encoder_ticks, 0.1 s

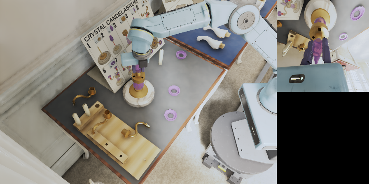R joints 17 47 30 60 -50 93 -118, 695 -39 186, 1 0 -100, -99 -16 -1, 24. Torso joints 425. Camera 708 526 878, 0 -55 -84, -100 1 -1
2244,2583,2392,2727,1478,3109,704,24,425

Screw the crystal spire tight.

2221,2574,2345,2731,1524,3095,982,0,424
